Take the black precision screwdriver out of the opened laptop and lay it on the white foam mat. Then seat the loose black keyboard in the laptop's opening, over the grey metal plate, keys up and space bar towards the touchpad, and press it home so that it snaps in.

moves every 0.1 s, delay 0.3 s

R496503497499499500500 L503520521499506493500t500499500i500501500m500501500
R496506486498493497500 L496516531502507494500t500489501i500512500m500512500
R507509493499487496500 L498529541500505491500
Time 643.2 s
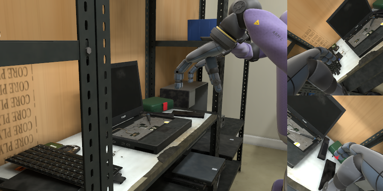C511 R567540548497600502415497553083t517489604i526592607m507592607e631516600 L536525420497600493590499457083t517511604i526408606m507408606e588524374

R520514501499480496500 L502540555499504489500t500485501i500512500m500512500
R530517504499475494500 L505545567498505489500t500487500i500511500m500511500e507523511
R533517505499473494500 L502539574498505492500t500487500i500512500m500512500e498526518
R530517504499475494500 L500533573499505494500t500489500i500512500m500512500e496522517
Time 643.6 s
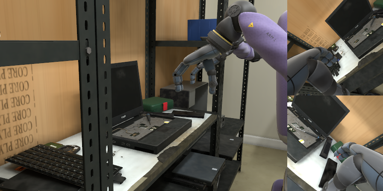C511 R571543546501600501407501537083t517489604i526592607m507592607e635517602 L532527428497600496591501459065t517500605i526419607m507419607e583521375

R527516504499477494500 L498530569500505495500t500495500i500505500m500505500e496512510
R524515504500480494500 L495523562500504497500t500497500i500505500m500505500e495496501
R523514505500482494500 L492514553501502500500m500502500e497479490
R522514507500484494500 L490509545502500501500t501488498i500510498m500506499e500475484
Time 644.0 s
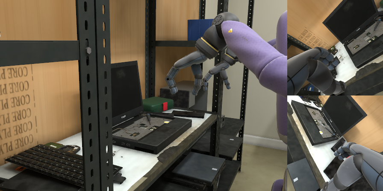C511 R586549549508600502400508502083t517489604i526592607m507592607e649517612 L528531443496600497594503467039t517487606i526432607m507432607e571522384

R524517512500483493500 L489513542502498500500t500495499i500505499m500503499e502486488
R529520519501482493500 L487518543502495498500t501485497i500511497m500506499e502500498
R533521526502483493500 L482519544502492499500t499505501i500497501m500497501
R533521532502486493500 L480521543502492499500
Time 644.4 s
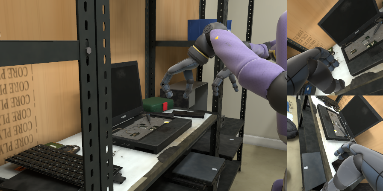C511 R598554553514599505404515477083t517489604i526592607m507592607e660514617 L526537456498600496596501470026t517480605i526438606m507438606e563525394

R530522537502490493500 L479526539501491497500
R529522542503493494500 L478529538500490497500i500498500m500498500
R528522546503494494500 L477530539499490497500
R529522548503495494500 L477531539499490497500
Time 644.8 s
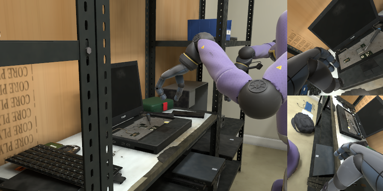C511 R614561564520597511413522457083t517489604i526592607m507592607e677509621 L521544476499600497598501478032t517483605i526435607m507435607e557532414

R530522550504496495500 L475534538498490497500
R530522551504497495500 L474537536496489496500
R531521551504497494500 L473540533495488495500
R532522552504496494500 L471544530495487495500
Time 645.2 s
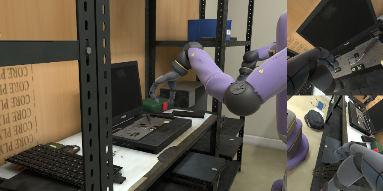C511 R629567579523596517419528448083t517489604i526592607m507592607e693503622 L517551496499600499599501486034t516484606i526435606m507435606e556536434

R532521551504496495500 L469548526494487495500
R532520550505497495500 L469552520492486494500
R529518546505498495500 L470554510490486493500
R523515539503499496500 L470554499489486493500
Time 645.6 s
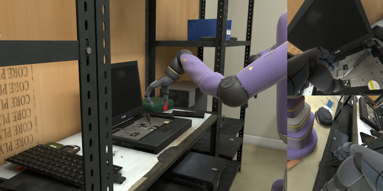C511 R644573593526594522427534441083t517489604i526592607m507592607e703498620 L512559515500600500600500494034t516484606i526435606m507435606e557535454

R515511530503500497500 L472552487489486493500
R508508522 L475550475
hold
hold
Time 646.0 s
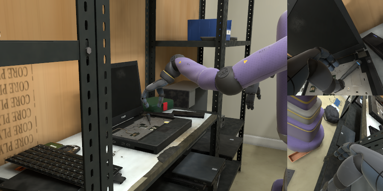C511 R653577603528593525431538438083t517489604i526592607m507592607e707495619 L510562527499600501600501499034t516484606i526435606m507435606e559530468

hold
L478548469t502486500i500499500m500499500
Lt502485500
hold
